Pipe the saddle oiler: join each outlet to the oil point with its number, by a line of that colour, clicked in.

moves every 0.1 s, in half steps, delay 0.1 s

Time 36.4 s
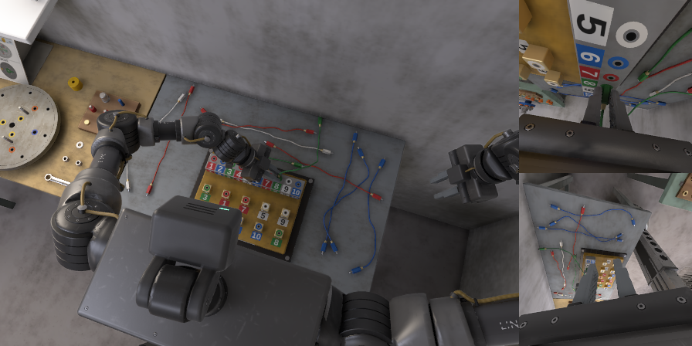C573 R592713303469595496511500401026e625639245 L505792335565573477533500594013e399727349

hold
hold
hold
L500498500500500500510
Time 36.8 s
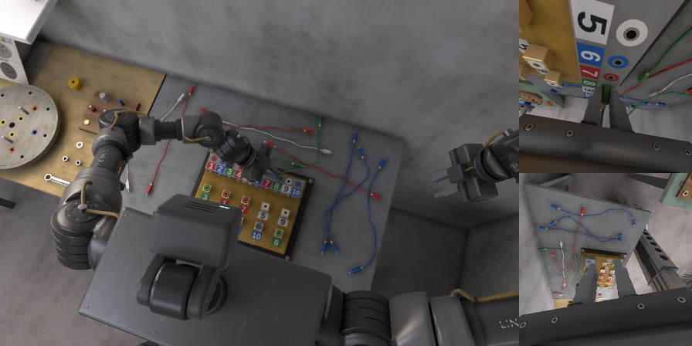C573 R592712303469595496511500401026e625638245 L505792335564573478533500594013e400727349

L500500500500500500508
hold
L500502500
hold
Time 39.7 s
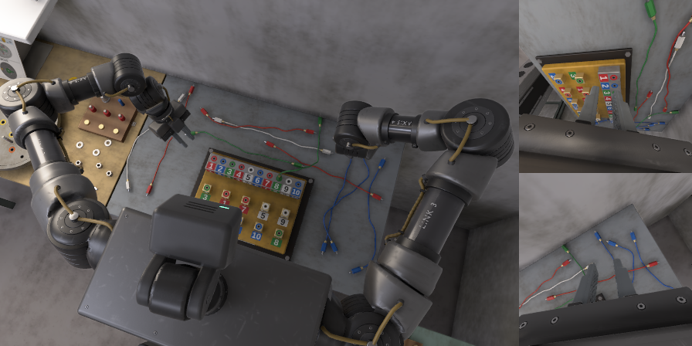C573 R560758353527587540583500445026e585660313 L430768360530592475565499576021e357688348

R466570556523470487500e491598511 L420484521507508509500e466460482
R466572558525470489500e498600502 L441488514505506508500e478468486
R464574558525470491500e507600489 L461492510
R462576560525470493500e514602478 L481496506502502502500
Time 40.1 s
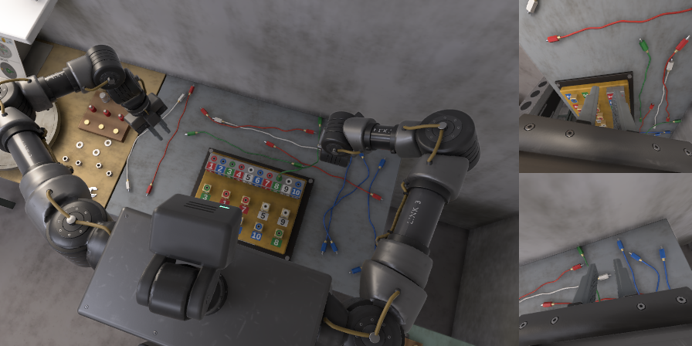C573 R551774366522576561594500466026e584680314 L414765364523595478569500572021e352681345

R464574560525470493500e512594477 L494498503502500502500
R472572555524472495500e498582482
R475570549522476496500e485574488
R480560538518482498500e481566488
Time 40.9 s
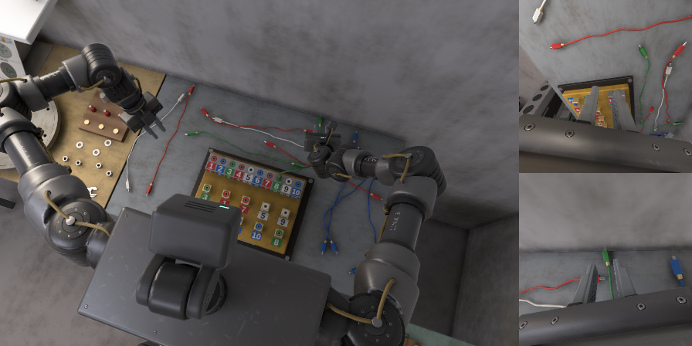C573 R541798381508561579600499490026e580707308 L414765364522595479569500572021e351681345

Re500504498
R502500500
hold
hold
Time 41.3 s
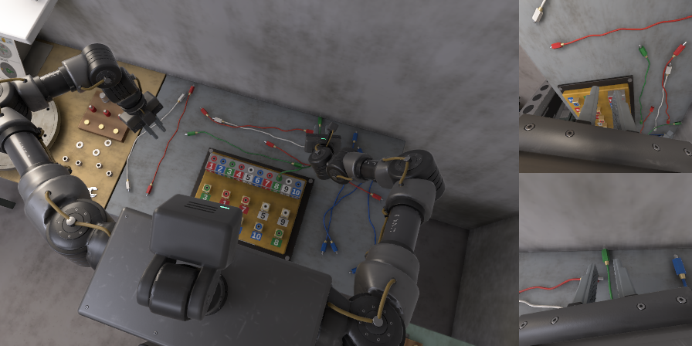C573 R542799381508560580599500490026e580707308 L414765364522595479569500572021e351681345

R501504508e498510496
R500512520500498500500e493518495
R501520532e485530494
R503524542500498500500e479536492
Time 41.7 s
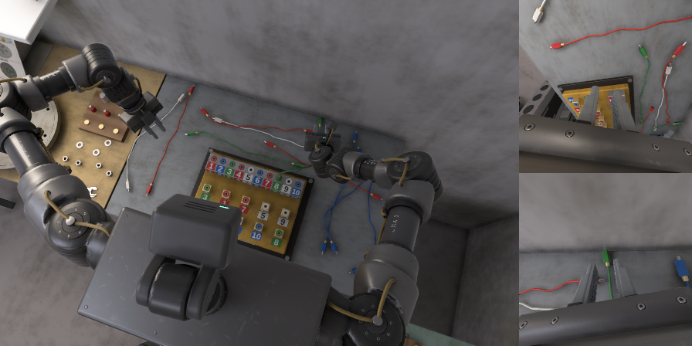C573 R542801385507560580600500491026e579711307 L414765364522595479569500572021e351681345

R502528540500498500500e475540491
R502528534e471534495
R500528522502498500500
R499524512 L500500498
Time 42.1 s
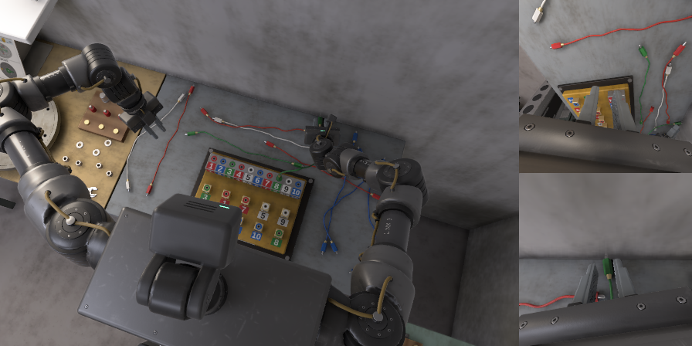C573 R543806392507560580600500492026e573718306 L414765364522595479569500572021e351681345

R500522504
R502514502
R500508500
hold
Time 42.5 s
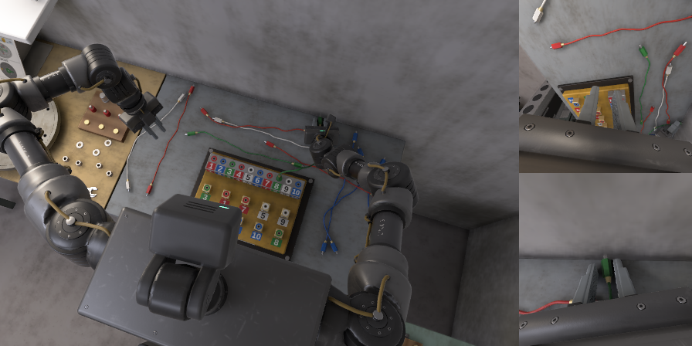C573 R542809393506559580600500492026e570720306 L414765364522595479569500572021e351681344

R500506500498500500500
hold
hold
R500506500498500500474
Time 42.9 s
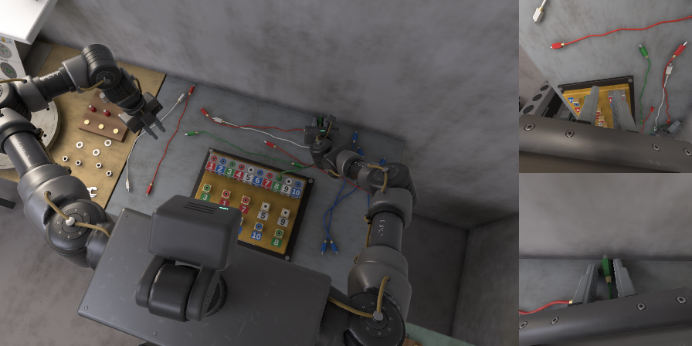C573 R542809393506559580600500492026e570720306 L414765364522595479569500572021e351681344

hold
hold
hold
hold
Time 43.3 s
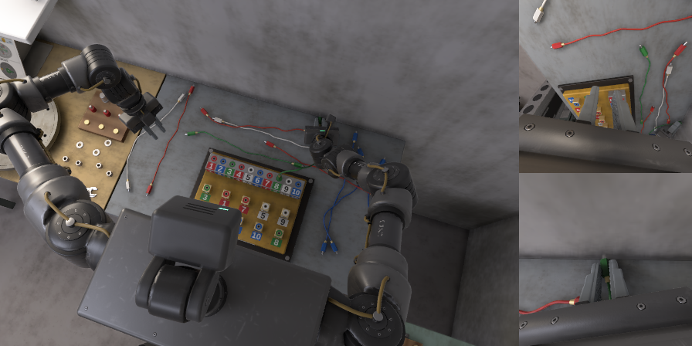C573 R542809393506560580600500492013e570720306 L414765364522595479569500572021e351681344

hold
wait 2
R500498500
R500486500
R500468496498502500500
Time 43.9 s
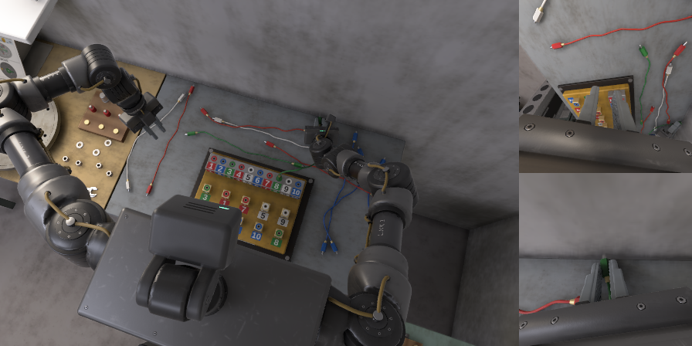C573 R542809393506560580600500492013e571719306 L414765364522595479569500572021e351681344

R499456490496504500500
R496452478490510501500
R492456467482516502500
R491462457476522505500
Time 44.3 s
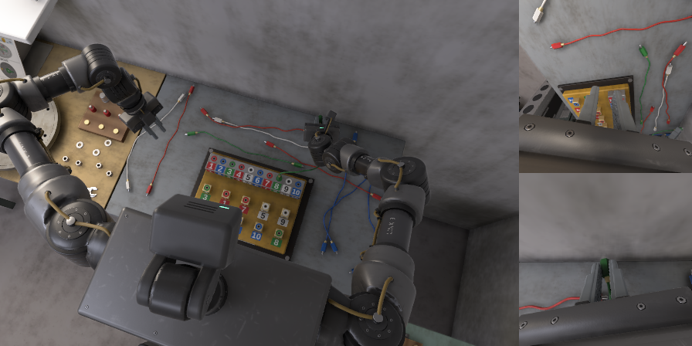C573 R541799388512567573599500484013e578713307 L414765364522595479569500572021e351681344

R488466449473526507500
R488468445471528507500
R488468443469528507500
R490468443471528509500e474518503
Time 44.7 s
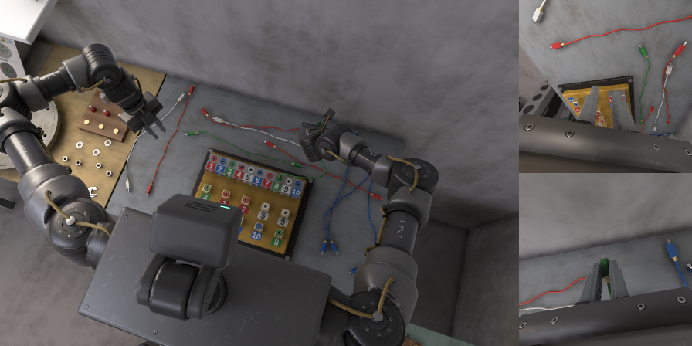C573 R539792378519579558595501468013e579715305 L414765364522595479569500572021e351681344

R488470443471528511500e467512510
R488470441471528513500e464500518
R485472439471528515500e471470531
R487472435473528515500e487426546
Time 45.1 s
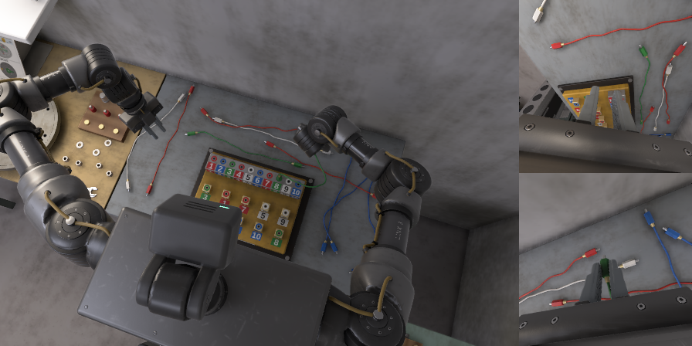C573 R536786366520590538587502450013e574714308 L414765364522595479569500572021e351681344

R488476427471528515500e501410542
R489482417472530517500e511424527
R488486411474530519500e517446512
R490488407476530521500e528458501
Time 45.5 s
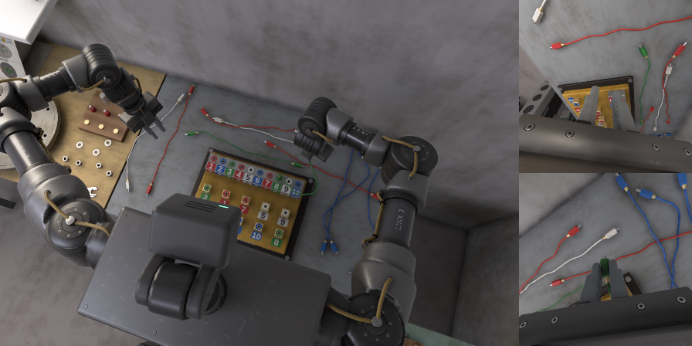C573 R534782348513598516573501432013e576699314 L413765364522595479569500572021e351681344

R488488407476528521500e536462494
R486488409476528523500e541466488
R484488409479528524500e544468483
R481490416481530526500e548470479 L500500500
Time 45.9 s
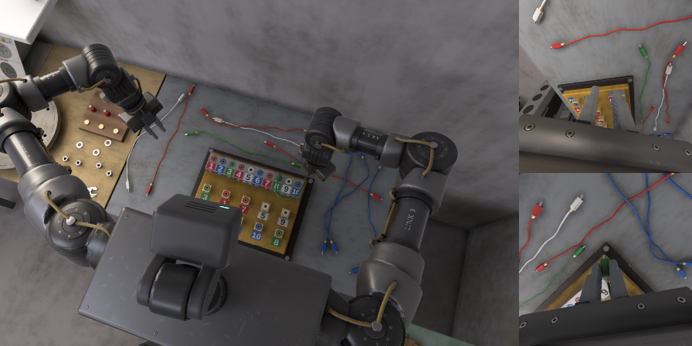C573 R531779332501600502560501420013e584692312 L414765364522595479569500572021e351681344

R477496420481530526500e544478477
R474500428483530526500e543498471
R471504435487530526500
R467504439489530525500
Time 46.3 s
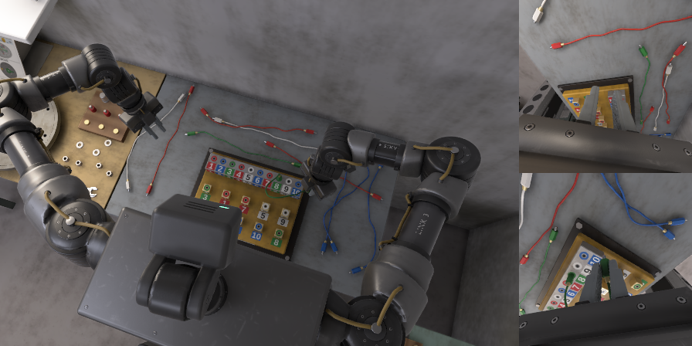C573 R526779317483598493542501409013e593691306 L414765364522595479569500572021e351681344

R467504441489530527500e546550445
R467506441491530527500
R470506443493530527500
R470506445495530527500
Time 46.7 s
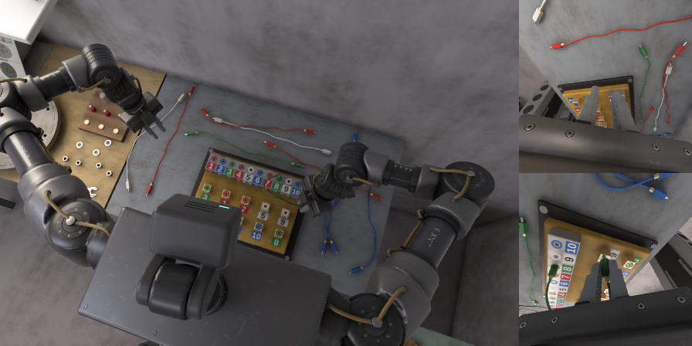C573 R519780306463593493521501402013e602701294 L414765364522595479569500572021e351681344

R468506443495530529500
R466506445497528528500
R468508449499526524500
R468514461500522520500
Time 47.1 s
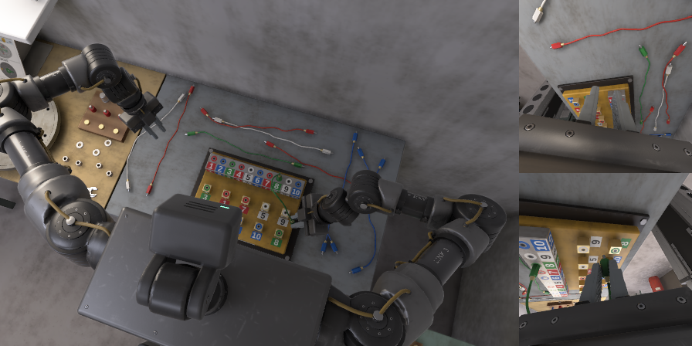C573 R512782293444583501499500400013e609712278 L414765364522595479569500572021e351681344

R467522473502516514500
R468528487501508508500
R472530497
R478524502
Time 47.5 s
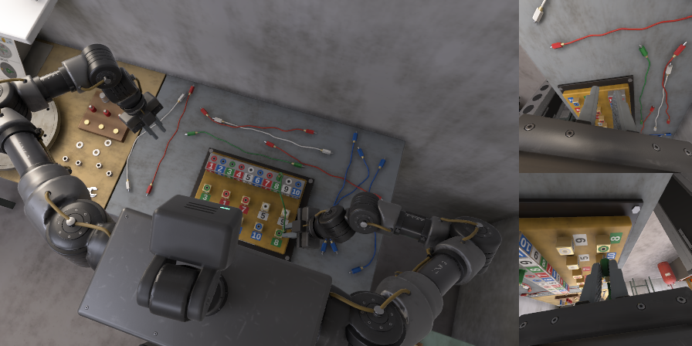C573 R506787291440580504494500400013e608720272 L414765364522595479569500572021e351681344

R484516502
R494508501
hold
hold
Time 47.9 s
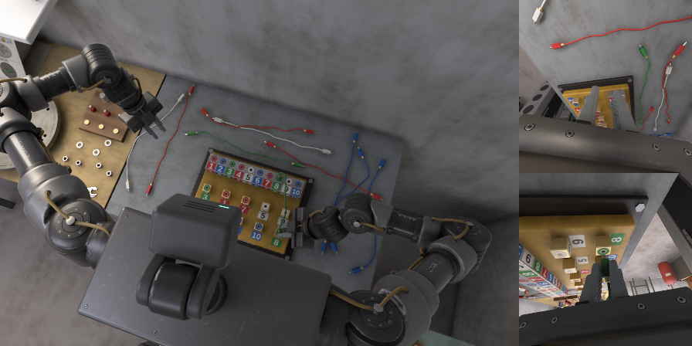C573 R504789291440580504494500400013e606722273 L414765364522595479569500572021e351681344

hold
hold
R498504500
R498508500
R500510500
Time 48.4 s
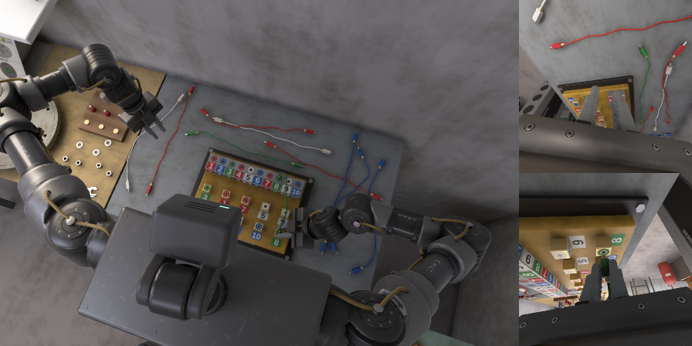C573 R504790291440580504494500400013e605723273 L414765364522595479569500572021e351681344

R500510500
R500514500
R500516500
hold
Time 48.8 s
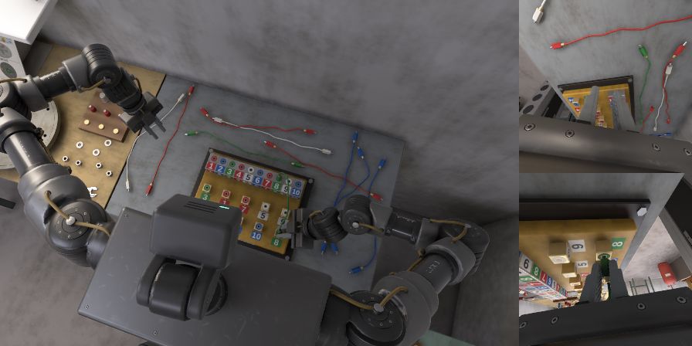C573 R504792291440580504494500400013e605724271 L414765364522595479569500572021e351681345

hold
hold
R500510500
R500512500
R500518500
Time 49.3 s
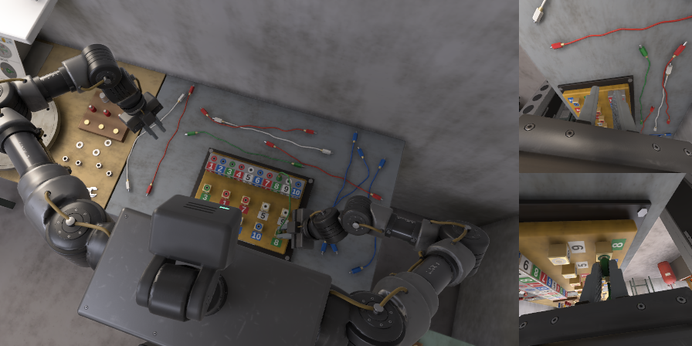C573 R504792291439579504494500400013e605724271 L414765364522595479569500572021e351681345

R500522500
R500524500
hold
hold
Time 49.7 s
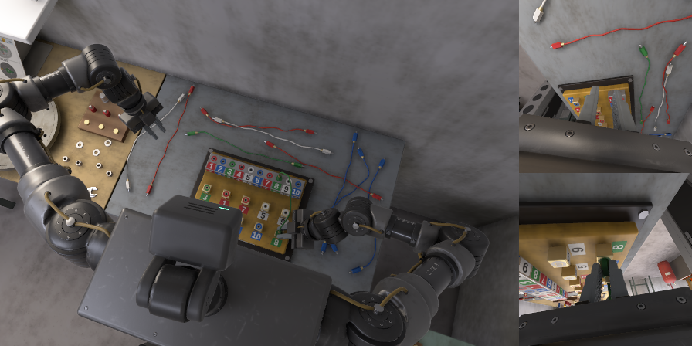C573 R504793291439579504494501400013e605725270 L414765364522595479569500572021e351681345

R500508500e497498508
R502500500e499494512
R502498500
hold
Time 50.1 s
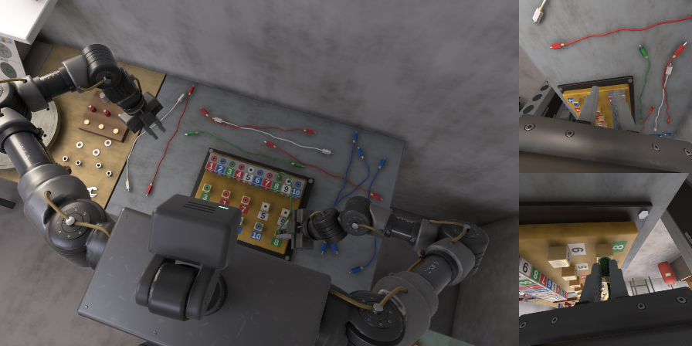C573 R504793291440580504494500400013e605724272 L413765364522595479569500572021e351681344

hold
hold
hold
R500500500500500500510
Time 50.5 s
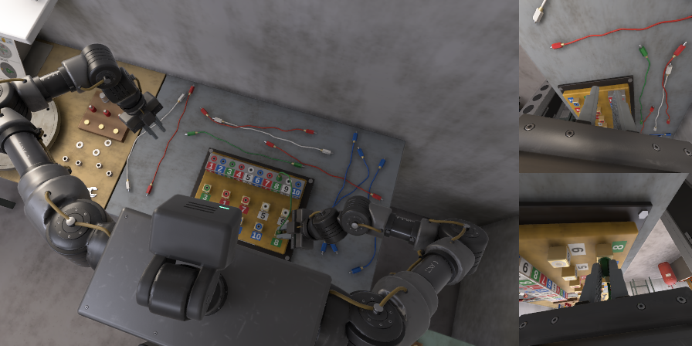C573 R504793291440580504494500400013e605724272 L414765364522595479569500572021e351681344

R500500500500500500508
hold
hold
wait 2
R504494500 L504504504502500504505
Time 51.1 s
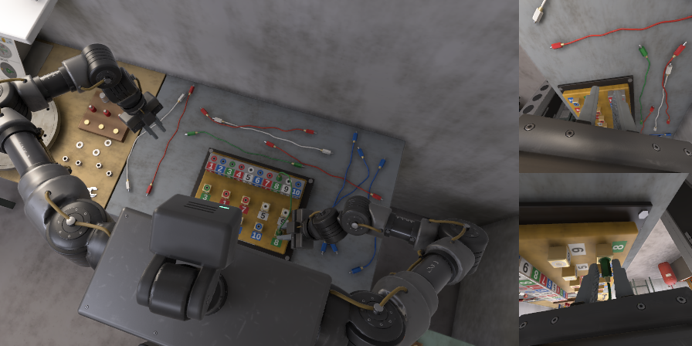C573 R504793291440580504494500400021e605724272 L414765364522595479569500572021e351681344

R510486499 L509506509507502507500
R520470498 L516512516513504513500e529490525
R530458497 L522518522518504518500e542492534
R540452498 L529524529523504524500e559492544
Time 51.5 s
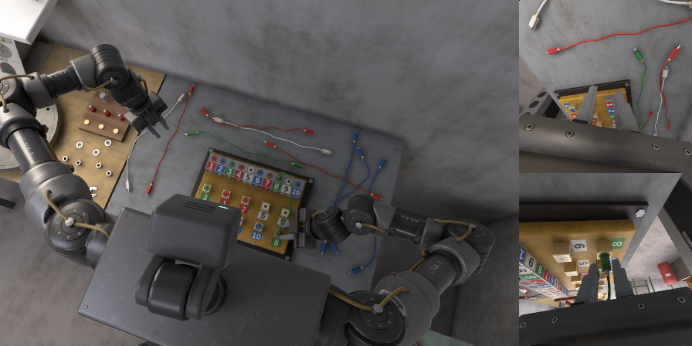C573 R508788291440580504494500400021e609719271 L416767367514598487570500571026e357680349

R548452499 L534528533525504525500e572494549
R562458497 L536530538527504525500e588488553
R574466498 L539532540527504527500e598494552
R589474502500498496500 L543532542529502527500e612494550
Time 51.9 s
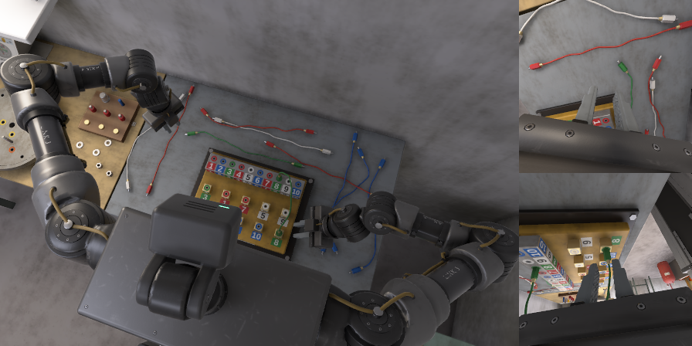C573 R520779291440580504493500400021e618709264 L424774375495600505572500569026e374679360

R598480510499496494500 L545532541529502525500e621498543
R605482519499494492500 L543532542529504525500e624504535
R609484524499492490500 L539532540527504525500e629512524
R609480526499492488500 L534530537529502527500e628518516
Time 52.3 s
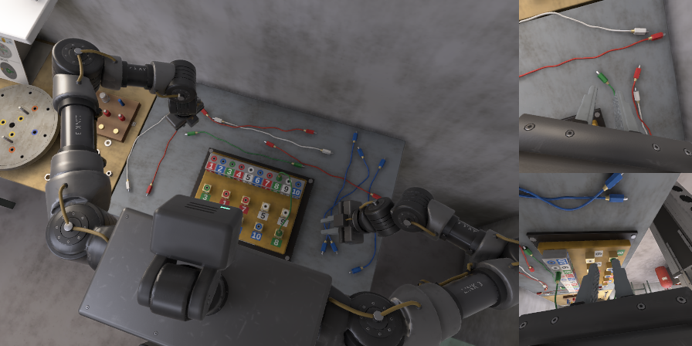C573 R542775294444583502497501400021e625696256 L432781383477594525574500567026e400679367

R609478522499494488500 L530530533529502525500e619530505
R609476520501494488500 L527528529529502525500e620536495
R611474518501494488500 L527526527529502525500e623534487
R613476518500492484500 L527526527529502527500e624548475
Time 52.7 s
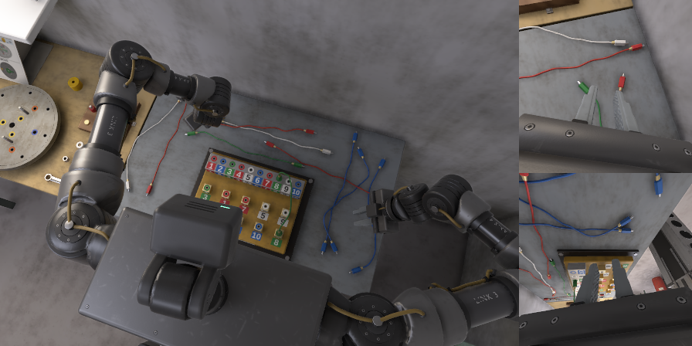C573 R564770298451587500502501400021e629687250 L438786390462582543575500566026e425686367

R611480518500490480500 L527526527529502525500e609560466
R604484517500490478500 L523530526527502523500e592566460
R592486516502490478500 L518534520522500520500
R570490513502492482500 L514536515516500514500
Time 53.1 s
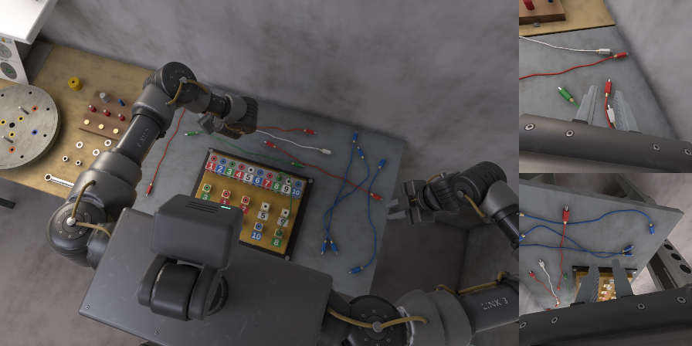C573 R586766302464593497509500400021e630681249 L444792396450565557575500566026e445698359

R545494509501496488500 L507536509511500509500
R523498504 L500530504
L496522500
R500500500500500498500 L496512500
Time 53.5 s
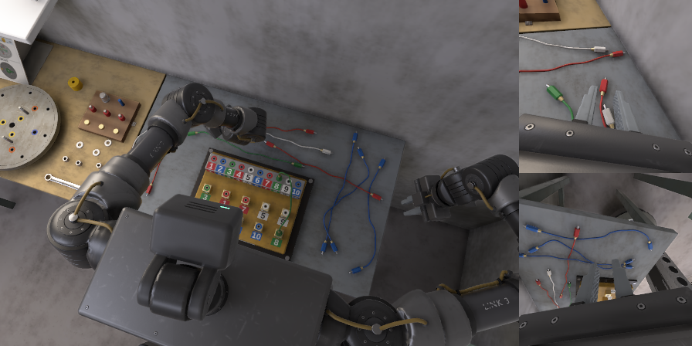C573 R592765303469595497511500401021e630679250 L445798397447560560575500566026e449706354

R498500500
L500500500
hold
hold
L495504507
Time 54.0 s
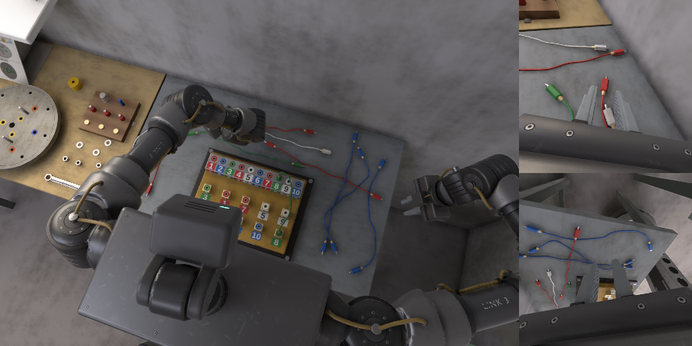C573 R592765303469595497511500401021e630679250 L445799397448560560575500566026e449706354

L489510513e488510501
L480518522e478522500
L475526529e472528499
L475528529e474532497
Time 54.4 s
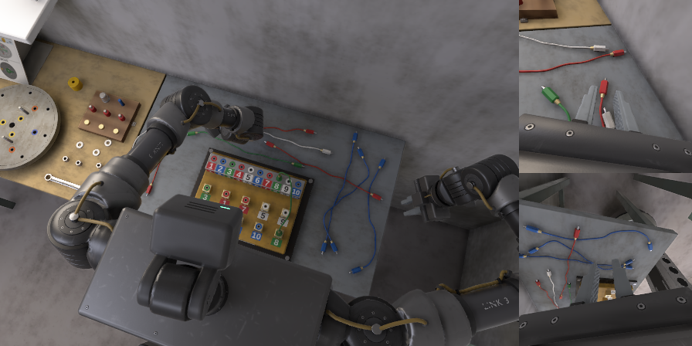C573 R592765303469595497511500401021e630679250 L442802400447560560575500566026e445710354

L480528522500500500500e479530494
L487526513e487528491
L493524507e493524491
L498518502e495520490
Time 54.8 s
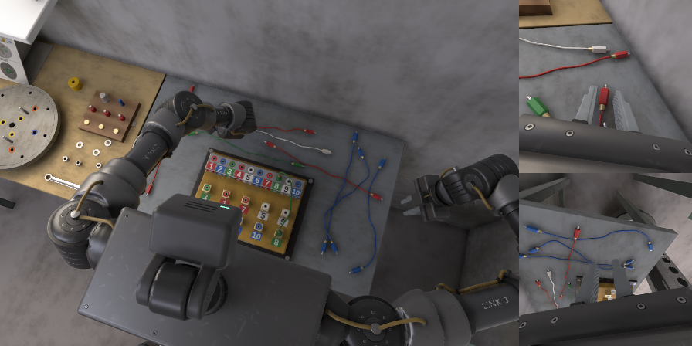C573 R592765303469595497511500401021e630680250 L438807405447560560575500566026e442716353

L498514500500500500500e495516492
L498508500
hold
hold
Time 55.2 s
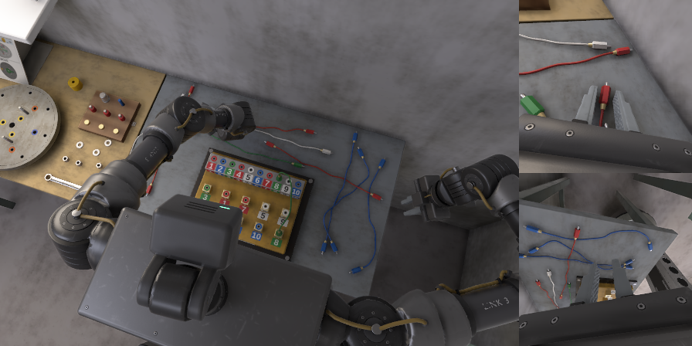C573 R592765303469595497511500401021e630679250 L438809405447560560575500566026e442718351

hold
L498504500500500500474
hold
hold
Le490502501
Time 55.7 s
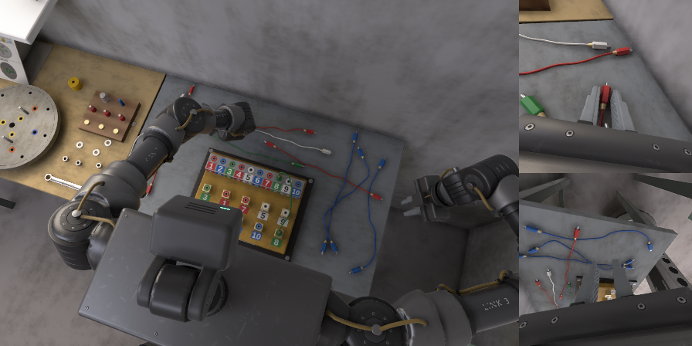C573 R592765303469595497511500401021e630679250 L438809405447559561575500566014e442718351

hold
hold
hold
hold
L498496500
